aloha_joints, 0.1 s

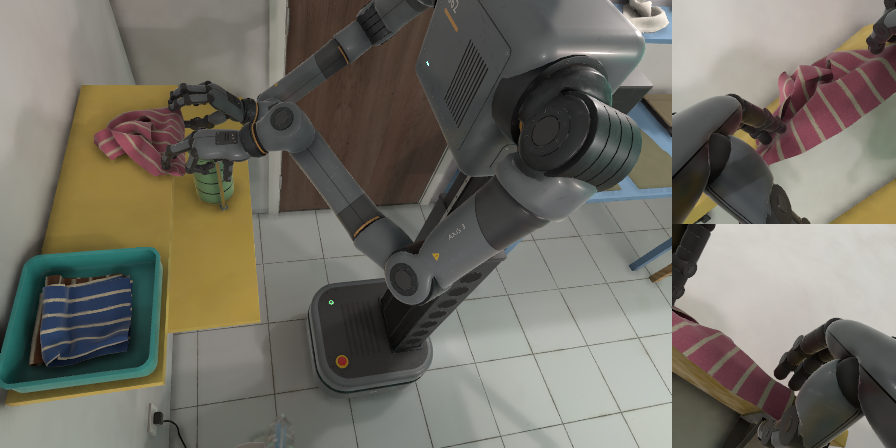R joints 3 43 -36 76 -123 -55 167, 579 -243 368, 96 9 -26, 25 3 97, 41, tips 17 17 124, 26 76 125, 6 75 125, -13 40 67. L joints 20 9 -60 93 -36 -68 73, 541 -80 369, 42 -2 -91, -91 5 -42, 96, tips 16 13 122, 29 -106 123, 6 -107 124, -13 -40 67. Torso joints 941. Base. Camera 456 503 1026, -21 -53 -82, -97 18 14
[0.352, 0.166, -1.051, 1.621, -0.620, -1.184, 1.272, 1.00, 0.016, 0.013, 0.122, 0.029, -0.106, 0.123, 0.006, -0.107, 0.124, -0.013, -0.040, 0.067, 0.054, 0.752, -0.633, 1.325, -2.139, -0.967, 2.907, 0.43, 0.017, 0.017, 0.124, 0.026, 0.076, 0.125, 0.006, 0.075, 0.125, -0.013, 0.040, 0.067, 0.941, 0.000, 0.000, 0.000]

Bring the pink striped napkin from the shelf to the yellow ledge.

[0.354, 0.164, -1.047, 1.616, -0.608, -1.185, 1.267, 1.00, 0.017, 0.013, 0.122, 0.029, -0.106, 0.123, 0.006, -0.104, 0.125, -0.013, -0.040, 0.067, 0.048, 0.758, -0.630, 1.339, -2.134, -0.963, 2.902, 0.35, 0.017, 0.021, 0.124, 0.025, 0.071, 0.125, 0.006, 0.070, 0.125, -0.013, 0.040, 0.067, 0.941, 0.000, 0.000, 0.000]
